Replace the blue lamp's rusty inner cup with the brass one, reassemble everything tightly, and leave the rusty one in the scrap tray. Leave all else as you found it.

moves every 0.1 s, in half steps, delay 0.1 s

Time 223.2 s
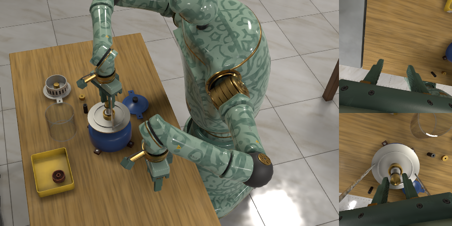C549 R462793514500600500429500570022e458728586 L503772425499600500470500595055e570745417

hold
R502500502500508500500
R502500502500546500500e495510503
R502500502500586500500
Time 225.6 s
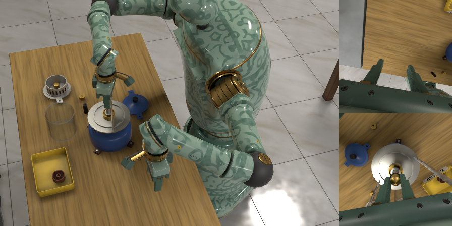C549 R462793514500600499480499402022e454740586 L503772425499600500470500595055e570745417

R500500502502608500500
R500500502502606500500e497524493
R500500502502606500500
R500500502502606500500
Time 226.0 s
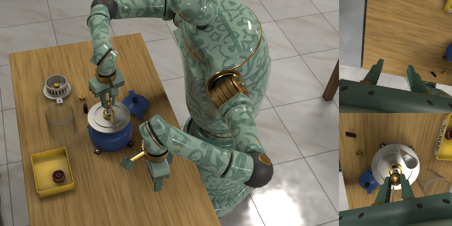C549 R462793513500600499415499448022e454745586 L503773425499600500470500595055e570745417

R500500502502606498500
R502500502502600498512
R502500502502562498500
hold
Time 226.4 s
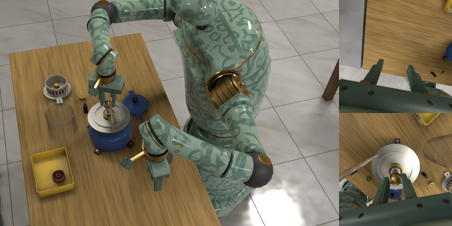C549 R462793514500600499402500521034e453749585 L503772425499600500470500595055e570745417

hold
hold
hold
R500500500500454500500
R500500500500410500500
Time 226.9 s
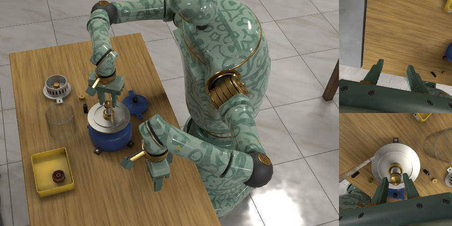C549 R462793514500600500403500524034e453750585 L503772425499600500470500595055e570745417

R502498502500396500500
R502498502498396500500
R500498500498394498500
R500498500500392500500
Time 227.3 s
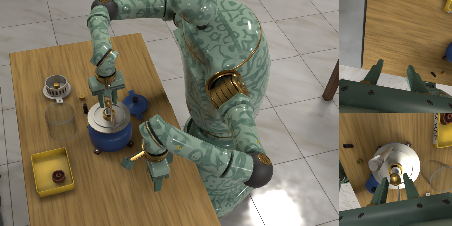C549 R462793514500600500412500452034e454745586 L503772425499600500470500595055e570745417

R502500500500394500500
R502498500500394500500
R500498500498396500500
R500498502500394500500
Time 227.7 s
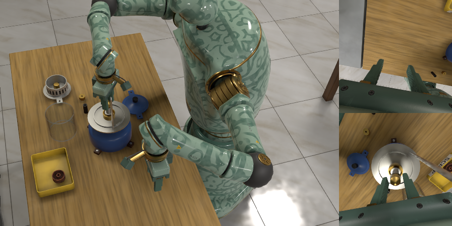C549 R462793514500600500486500401034e455739586 L503772425499600500470500595055e570745417

R500498502500392500500e502492500
R502498500500394500500
R502500500498394498500
R502498500500394498500
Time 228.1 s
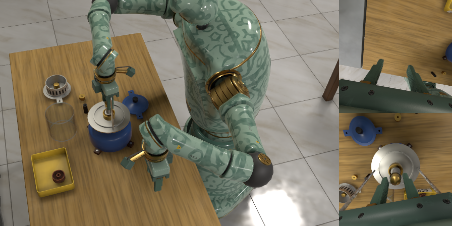C549 R462793514500600500555500416034e455738586 L503772425499600500470500595055e570745417

R500498500500394500500
R500498500498394500500
R500498502498394500500
R500498502500394500500
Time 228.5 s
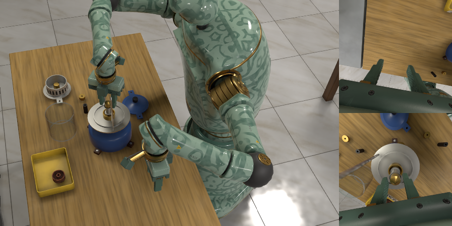C549 R462793514500600500598500482034e456734586 L503772425499600500470500595055e570745417

R502500500500394500500
R502500500500392500500
R500498500500394498500
R500498500500394498500
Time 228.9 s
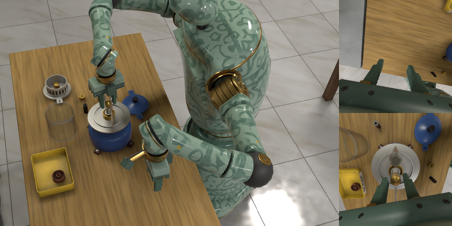C549 R462793514500600500580500560034e457732586 L503772425499600500470500595055e570745417

R502500500500394500500
R502498500500394500500
R502498502500396500500
R500498502500394498500
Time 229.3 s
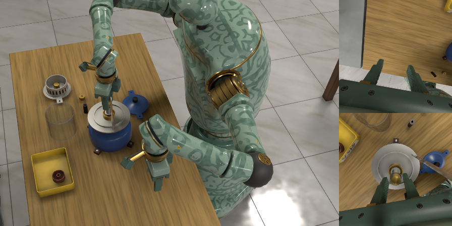C549 R462793514500600500511500599034e458730586 L503772425499600500470500595055e570745417

R500500500500394498500
R502500500498400500500
R502498500500440500500
R500498500500480500500
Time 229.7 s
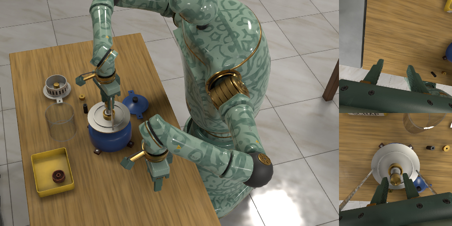C549 R462793514500600500437500577034e458729586 L503772425499600500470500595055e570745417

hold
R500498502500500500466
R502498502
hold
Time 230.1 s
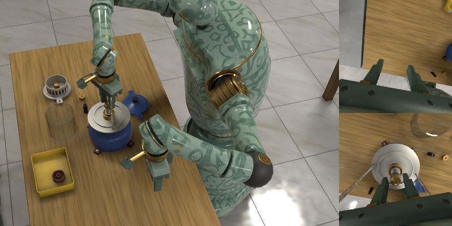C549 R462793514500600500430500571031e458728586 L503772425499600500470500595055e570745417

hold
R502500500500508500500
R502500500500544500500
R502500500500582502500
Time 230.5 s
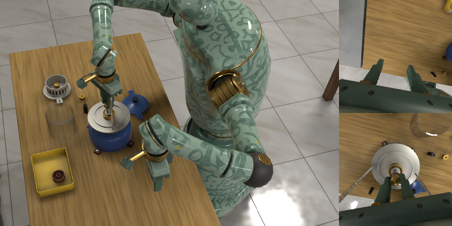C549 R462793514500600500432500573022e458728586 L503772425499600500470500595055e570745417

R502500502502600502500
R502500500502602500500e496512499
R502500500502602500500
R502500500502602500500
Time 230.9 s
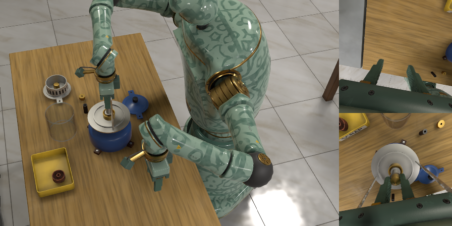C549 R462793514500600500505500600022e457731586 L503772425499600500470500595055e570745417

R502500500502602500500
R502500500502602500500
R502500500502602500500
R502500500502602500500
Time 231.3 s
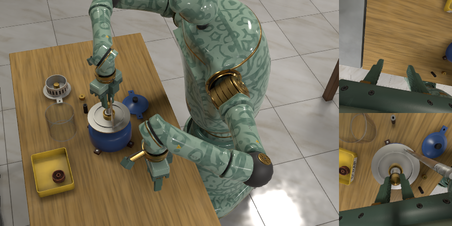C549 R462793514500600499567500574022e457732586 L503772425499600500470500595055e570745417

R500500500502602500500
R500500500502604500500
R500500500502602500500
R500500498500602500500e494520497
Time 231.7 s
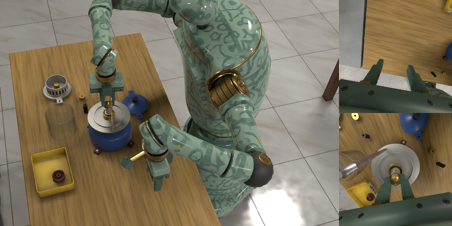C549 R462793514500600500600500505022e456733586 L503772425499600500470500595055e570745417

R500500498500602500500
R500500500500602500500
R500500500502602500500
R500500500502602500500
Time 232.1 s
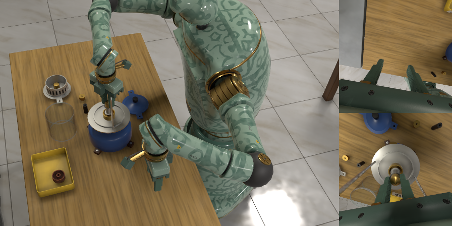C549 R462793514500600500574500432022e455737586 L503772425499600500470500595055e570745417

R500500500502602500500
R500500500502602500500
R500500500502602500500
R500500500502604500500
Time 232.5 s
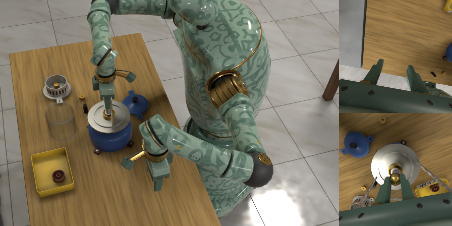C549 R462793514500600499505499400022e455739586 L503772425499600500470500595055e570745417

R500500500502602500500
R500500500502602500500
R500500502502602500500e497524495
R500500502502594500512
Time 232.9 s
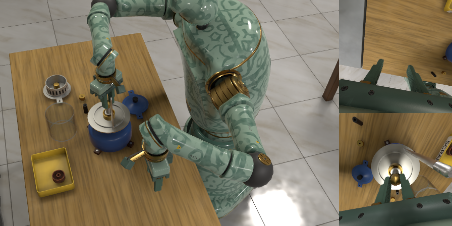C549 R462793514500600499432499427022e454743586 L503772425499600500470500595055e570745417

R500500502502558500500
R502500502502520498500
R502500500
hold
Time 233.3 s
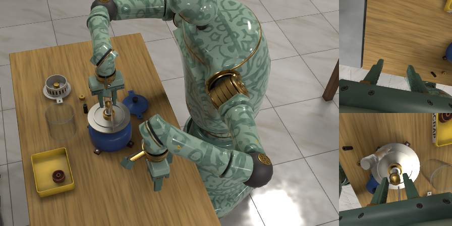C549 R462793514500600500406500465034e454746586 L503772425499600500470500595055e570746417

hold
hold
R502498500500458500500
R502498500500416500500
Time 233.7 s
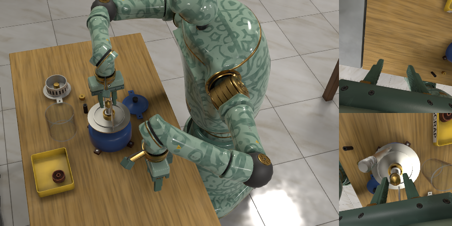C549 R462793514501600500412501453034e454745586 L503772425499600500470500595055e570746417

R500498500498404500500
R500500500498404500500
R500498502500402500500
R502498502500404500500
